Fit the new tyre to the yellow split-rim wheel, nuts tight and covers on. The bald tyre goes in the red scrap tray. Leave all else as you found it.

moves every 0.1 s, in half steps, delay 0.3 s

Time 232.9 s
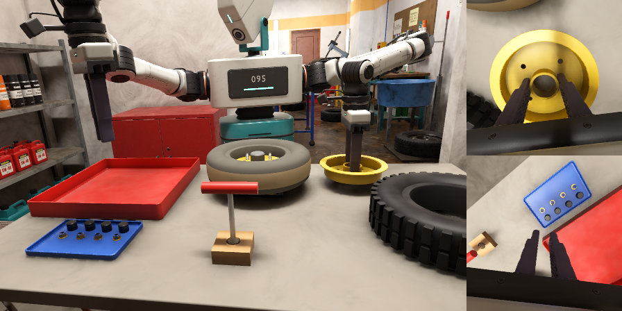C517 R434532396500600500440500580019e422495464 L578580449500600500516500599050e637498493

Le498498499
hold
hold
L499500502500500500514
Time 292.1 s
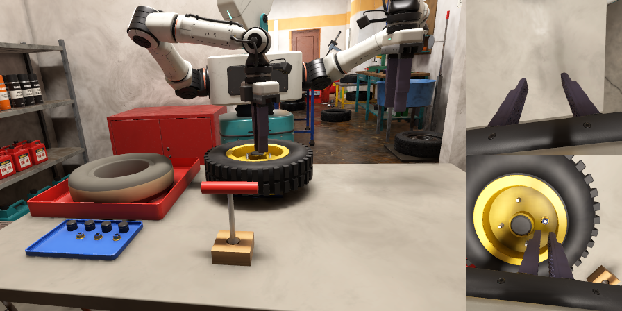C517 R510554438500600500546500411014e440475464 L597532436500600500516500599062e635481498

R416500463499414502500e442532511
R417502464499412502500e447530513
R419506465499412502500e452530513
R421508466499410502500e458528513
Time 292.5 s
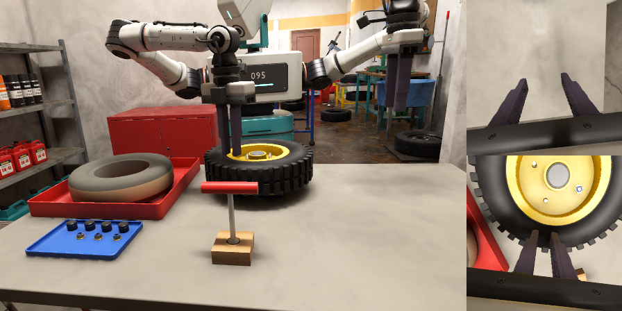C517 R491554430501600500589499455022e425481466 L597532436500600500516500599062e635481498

R423514466499408502500e462530513
R423516466499408502500e467530512
R425520467499408502500e469528513
R425522467499408502500e474526511
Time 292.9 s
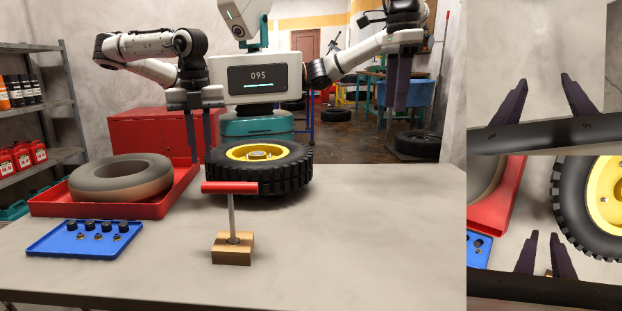C517 R475556423500600500599500514022e417487469 L597532436500600500516500599062e635481498

R425524467499408502500e476524512
R425524467499410502500e478524511
R421524466499410502500e480524511
R419526465500412500500e486520507
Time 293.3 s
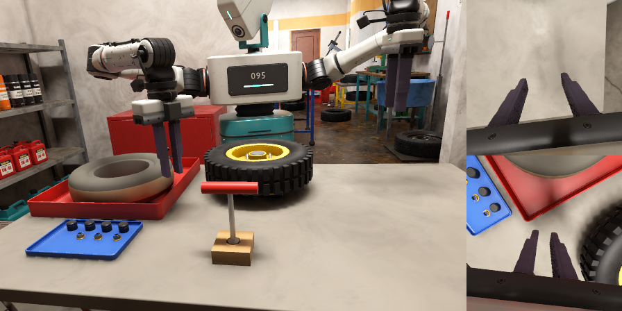C517 R456561415500600500559500581022e408495472 L597532436500600500516500599062e635481498

R419526465500414500500
R417526464497416501500
R414528463497422501500
R412528462497428501500
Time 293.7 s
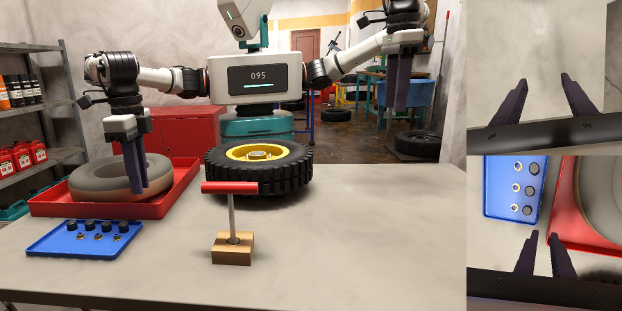C517 R438567407501600501496499600022e405500474 L597532436500600500516500599062e635481498

R416526463499440502500
R425522467499452502500e516512481
R448516474497468501500e513502488
R467510485497484501500e508506490
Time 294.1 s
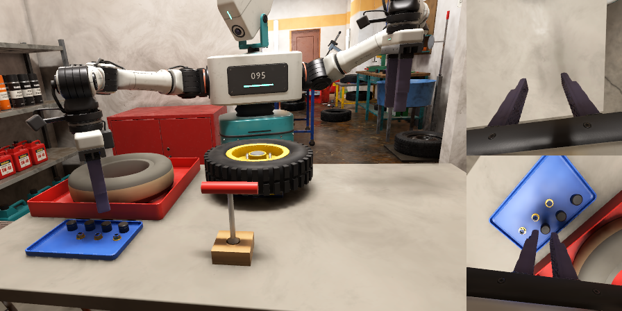C517 R419573398501600501445500584022e405505472 L597532436500600500516500599062e635481498

R486502492e504502495
R497502497499498502500e502498501
hold
hold
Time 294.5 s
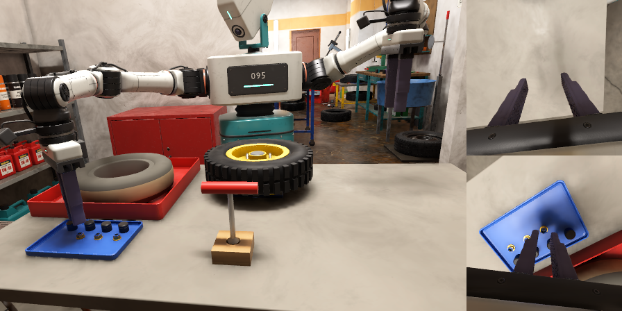C517 R411575395501600500433500574022e408506470 L597532436500600500516500599062e635481498

hold
hold
R500506500
R500516500
R502530501
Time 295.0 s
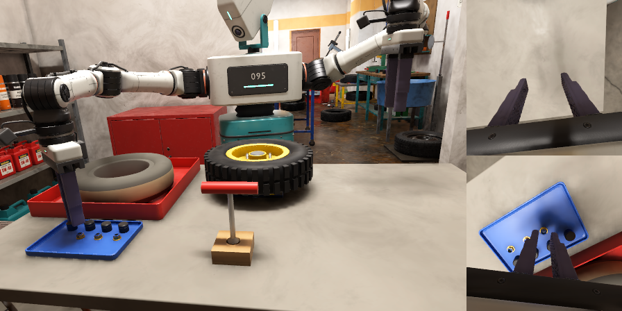C517 R411575395500600500433500574022e408506470 L597532436500600500516500599062e635482498

R503538499
R500534500
R500522500
R500510500
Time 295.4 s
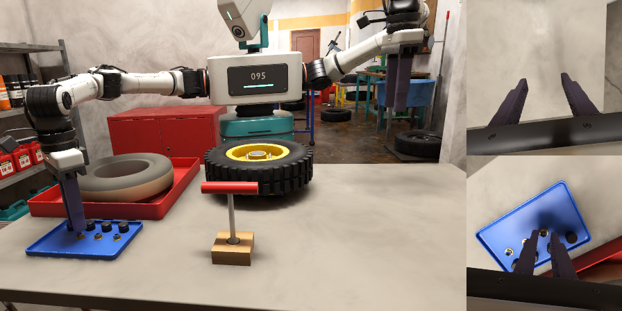C517 R411580395500600500433500574022e408507470 L597532436500600500516500599062e635482498

hold
hold
R500500500500500500487
hold
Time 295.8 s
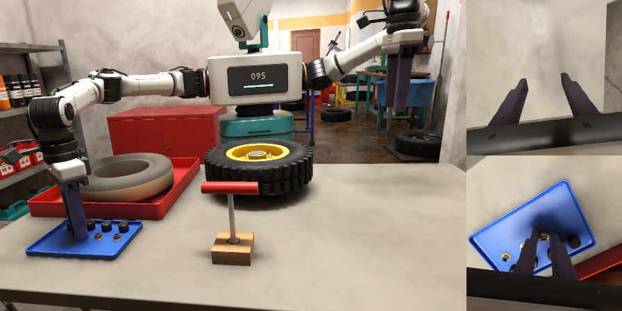C517 R411584395500600500433500574022e408510469 L597532436500600500516500599062e635482498

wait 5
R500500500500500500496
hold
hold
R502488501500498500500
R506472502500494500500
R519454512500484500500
